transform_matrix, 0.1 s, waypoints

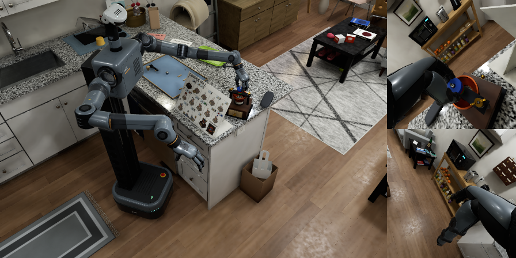R 628 -446 399, 0 0 -100, 100 7 0, 96, tips 16 -13 122, 29 106 123, 6 107 124, -18 107 121. L 696 407 207, 0 1 -100, -82 57 0, 37, tips 17 -18 124, 26 -71 125, 6 -70 125, -14 -43 57. Base. Camera 948 -1251 1494, -24 66 -71, 95 32 -2
right matrix: -0.067 0.998 -0.002 0.628 0.998 0.067 0.001 -0.446 0.001 -0.002 -1.000 0.399; gripper: 0.096; thumb: 0.016 -0.013 0.122; index: 0.029 0.106 0.123; middle: 0.006 0.107 0.124; ring: -0.018 0.107 0.121
left matrix: -0.565 -0.825 0.003 0.696 -0.825 0.565 0.008 0.407 -0.009 0.002 -1.000 0.207; gripper: 0.037; thumb: 0.017 -0.018 0.124; index: 0.026 -0.071 0.125; middle: 0.006 -0.070 0.125; ring: -0.014 -0.043 0.057
base: 0.000 0.000 0.000

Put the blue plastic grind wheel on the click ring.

right matrix: -0.072 0.997 0.005 0.628 0.997 0.072 -0.001 -0.446 -0.002 0.005 -1.000 0.399; thumb: 0.017 -0.012 0.122; index: 0.029 0.107 0.123
left matrix: -0.567 -0.824 0.005 0.696 -0.824 0.567 0.000 0.407 -0.003 -0.004 -1.000 0.203; gripper: 0.022; thumb: 0.018 -0.028 0.122; index: 0.026 -0.065 0.124; middle: 0.006 -0.067 0.124; ring: -0.013 -0.042 0.057
base: 0.000 0.000 0.001
